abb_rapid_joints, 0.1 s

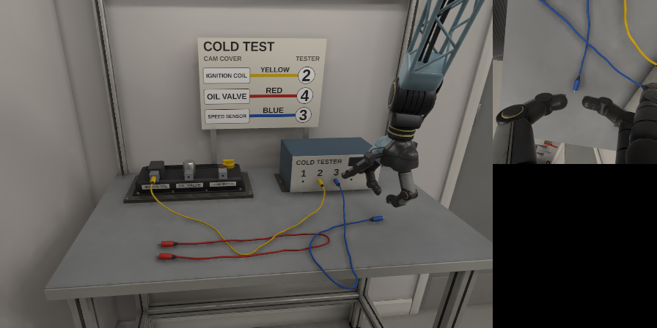R joints 24 37 -11 111 16 29 -38, 603 -341 83, 8 -3 -100, 99 -15 9, 24, tips 0 -25 158, 30 122 159, 0 22 160, -30 125 157. Torso joints 567. Camera 162 384 498, 77 -50 -39, -54 -84 1
MoveAbsJ [23.6,37.0,-11.3,110.6,16.1,28.8,-37.8], vmax, fine, tool0;
g_MoveTo 23.6;
Set_thumb [0.0,-24.6,158.1];
Set_index [30.3,122.1,159.3];
Set_middle [0.0,22.3,159.8];
Set_ring [-30.3,124.9,156.7];
Set_torso [566.6];

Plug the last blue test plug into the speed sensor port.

MoveAbsJ [19.7,40.7,-15.9,108.4,20.1,31.4,-26.5], vmax, fine, tool0;
g_MoveTo 23.9;
Set_thumb [0.0,-24.5,158.1];
Set_index [30.3,126.0,155.4];
Set_middle [0.0,22.6,159.8];
Set_ring [-30.3,124.8,156.7];
